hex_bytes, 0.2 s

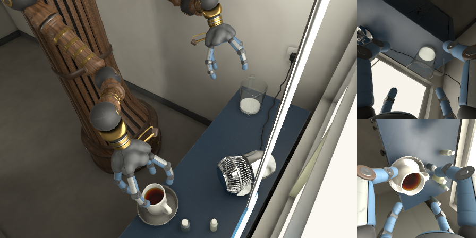R -152 745 369, 31 90 -30, -3 -31 -95, 119, tips 0 -70 179, 69 0 179, 0 69 178, -69 0 178. L 168 664 875, 29 88 -37, -56 47 69, 162, tips 0 90 179, 90 0 179, 0 -91 179, -91 0 179. Camera 900, -6 75 66, 100 7 0

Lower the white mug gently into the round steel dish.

76B71D6148008008006258008008008008008008008008008008008008008008008008008002B5800800800800800800800800800800800800
